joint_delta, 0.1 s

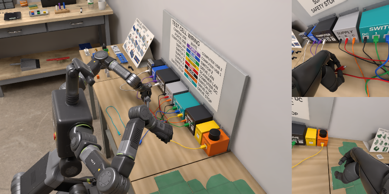R joints 151 77 -106 126 -94 92 -98, 420 -321 240, 13 22 -97, 86 -51 0, 11, tips 15 28 124, 15 66 126, 7 43 74, -10 40 66, -21 40 59. L joints 112 43 -100 114 64 -90 114, 524 181 73, 5 -15 -99, -77 -64 6, 0, tips 16 -38 105, 19 -57 107, 6 -45 63, -10 -42 56, -22 -42 51. Torso joints 186. Base. Camera 7 -1188 1183, 28 75 -59, 94 -35 0

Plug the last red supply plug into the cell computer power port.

R500500500500500500500501t499500500i500500500m500500500r500500500l500500499 L489500503461504468559500t505481487i505521485m500500500r500500500l500500500 B500500500
